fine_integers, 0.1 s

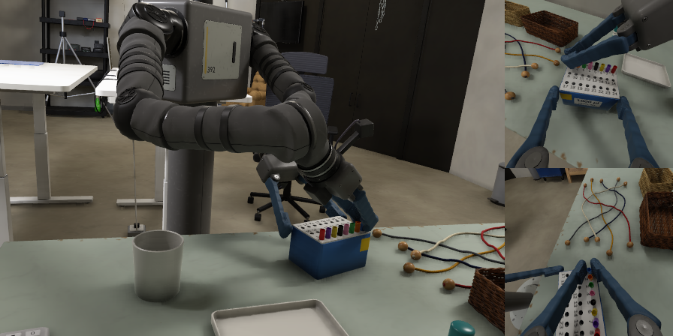R 683 -317 92, 31 66 -68, 91 -42 0, 8. L 592 -330 59, 74 -34 -57, -42 -91 0, 119. Camera 887 -1040 372, -51 82 -27, 83 54 8
68338,-31710,9175,-21435,-13684,-9338,787,59166,-32960,5949,25627,-5645,13343,11899

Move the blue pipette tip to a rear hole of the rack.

68337,-31709,10175,-21446,-13690,-9338,496,59168,-32964,5947,25620,-5635,13330,10800
